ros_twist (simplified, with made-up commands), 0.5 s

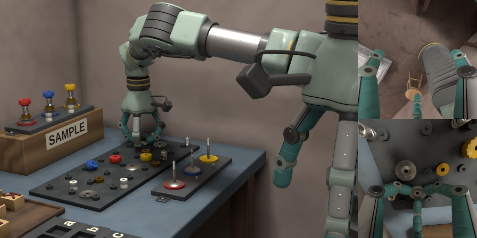R 125 -794 13, 0 0 -100, 98 -20 0, 28, tips 0 -22 133, 20 11 133, -19 11 133. L 444 87 258, 0 0 -100, 0 -100 0, 142, tips 0 82 147, 71 -41 147, -71 -41 147. Base. Camera 826 362 468, -56 -78 -28, -81 59 -2

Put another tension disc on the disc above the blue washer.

right_twist: {linear: {x: 0.000, y: 0.002, z: 0.057}, angular: {x: 0.00, y: 0.00, z: 0.00}}
right_gripper: {position: 0.013}
right_thumb: {thumb_x: 0.000, thumb_y: 0.010, thumb_z: -0.004}
right_index: {index_x: -0.012, index_y: -0.006, index_z: -0.007}
right_middle: {middle_x: 0.011, middle_y: -0.006, middle_z: -0.007}
left_twist: {linear: {x: 0.000, y: 0.000, z: 0.000}, angular: {x: 0.00, y: 0.00, z: 0.00}}
left_gripper: {position: 0.142}
left_thumb: {thumb_x: 0.000, thumb_y: 0.000, thumb_z: 0.000}
left_index: {index_x: 0.000, index_y: 0.000, index_z: 0.000}
left_middle: {middle_x: 0.000, middle_y: 0.000, middle_z: 0.000}
cmd_vel: {linear: {x: 0.000, y: 0.000}, angular: {z: 0.000}}
